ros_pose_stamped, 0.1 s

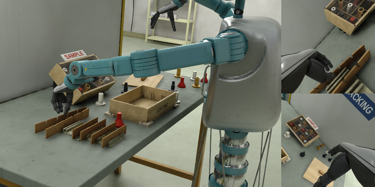R 452 -350 348, 0 0 -100, 100 0 0, 96, tips 15 -12 123, 21 106 124, 4 106 125. L 672 296 61, 0 1 -100, -96 28 0, 15, tips 15 -32 124, 24 -62 126, 6 -62 125. Base. Camera -40 1622 628, 27 -91 -30, -95 -31 8
right_pose: {position: {x: 0.4522, y: -0.3502, z: 0.3476}, orientation: {x: 0.707, y: 0.707, z: 0.000, w: 0.000}}
right_gripper: {position: 0.0960}
right_thumb: {thumb_x: 0.0150, thumb_y: -0.0120, thumb_z: 0.1231}
right_index: {index_x: 0.0212, index_y: 0.1056, index_z: 0.1243}
right_middle: {middle_x: 0.0040, middle_y: 0.1063, middle_z: 0.1253}
left_pose: {position: {x: 0.6716, y: 0.2964, z: 0.0612}, orientation: {x: -0.599, y: 0.801, z: 0.002, w: 0.002}}
left_gripper: {position: 0.0148}
left_thumb: {thumb_x: 0.0154, thumb_y: -0.0322, thumb_z: 0.1244}
left_index: {index_x: 0.0238, index_y: -0.0622, index_z: 0.1259}
left_middle: {middle_x: 0.0063, middle_y: -0.0618, middle_z: 0.1253}
base: {forward: 0.0000, left: 0.0000, turn_left: 0.000}

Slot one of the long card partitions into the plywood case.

right_pose: {position: {x: 0.4522, y: -0.3502, z: 0.3477}, orientation: {x: 0.707, y: 0.707, z: 0.000, w: 0.000}}
left_pose: {position: {x: 0.6725, y: 0.2969, z: 0.0482}, orientation: {x: -0.599, y: 0.801, z: -0.002, w: 0.003}}
left_gripper: {position: 0.0147}
left_thumb: {thumb_x: 0.0155, thumb_y: -0.0322, thumb_z: 0.1244}
left_index: {index_x: 0.0240, index_y: -0.0624, index_z: 0.1254}
left_middle: {middle_x: 0.0062, middle_y: -0.0612, middle_z: 0.1253}
